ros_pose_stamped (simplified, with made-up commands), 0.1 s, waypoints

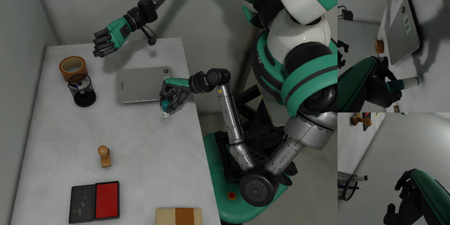R 636 -121 216, 94 -2 -34, 9 98 19, 20, tips 17 22 106, 17 71 108, 6 44 74, -10 40 66, -21 39 59. L 417 31 77, 56 34 -75, -50 87 2, 10, tips 14 -29 124, 15 -63 125, 7 -45 63, -10 -43 56, -22 -41 51. Camera 476 602 841, -7 -58 -81, -99 11 1
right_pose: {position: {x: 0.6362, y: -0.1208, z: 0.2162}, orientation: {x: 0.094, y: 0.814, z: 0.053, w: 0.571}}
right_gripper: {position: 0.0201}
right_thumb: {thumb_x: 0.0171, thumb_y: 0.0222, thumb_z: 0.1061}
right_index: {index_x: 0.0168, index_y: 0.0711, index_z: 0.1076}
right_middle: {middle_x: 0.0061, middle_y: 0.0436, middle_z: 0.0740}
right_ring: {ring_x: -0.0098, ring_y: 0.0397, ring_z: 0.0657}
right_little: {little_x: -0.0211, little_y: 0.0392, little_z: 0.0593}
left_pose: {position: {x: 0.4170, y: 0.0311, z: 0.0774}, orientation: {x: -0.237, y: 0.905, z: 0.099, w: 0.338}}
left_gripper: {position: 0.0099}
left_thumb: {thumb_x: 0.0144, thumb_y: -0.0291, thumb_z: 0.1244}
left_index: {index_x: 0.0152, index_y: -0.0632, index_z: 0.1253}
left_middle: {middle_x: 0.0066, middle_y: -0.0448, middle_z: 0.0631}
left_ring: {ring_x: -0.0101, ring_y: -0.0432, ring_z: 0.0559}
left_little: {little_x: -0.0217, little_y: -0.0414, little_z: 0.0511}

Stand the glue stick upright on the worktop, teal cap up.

right_pose: {position: {x: 0.6372, y: -0.1210, z: 0.2155}, orientation: {x: 0.092, y: 0.817, z: 0.050, w: 0.568}}
right_gripper: {position: 0.0202}
right_thumb: {thumb_x: 0.0170, thumb_y: 0.0220, thumb_z: 0.1062}
right_index: {index_x: 0.0168, index_y: 0.0711, index_z: 0.1075}
right_middle: {middle_x: 0.0061, middle_y: 0.0437, middle_z: 0.0737}
right_ring: {ring_x: -0.0099, ring_y: 0.0397, ring_z: 0.0657}
right_little: {little_x: -0.0212, little_y: 0.0388, little_z: 0.0595}
left_pose: {position: {x: 0.4180, y: 0.0307, z: 0.0784}, orientation: {x: -0.237, y: 0.905, z: 0.098, w: 0.338}}
left_gripper: {position: 0.0000}
left_thumb: {thumb_x: 0.0173, thumb_y: -0.0410, thumb_z: 0.1215}
left_index: {index_x: 0.0172, index_y: -0.0511, index_z: 0.1222}
left_middle: {middle_x: 0.0066, middle_y: -0.0449, middle_z: 0.0632}
left_ring: {ring_x: -0.0104, ring_y: -0.0426, ring_z: 0.0561}
left_little: {little_x: -0.0213, little_y: -0.0412, little_z: 0.0515}
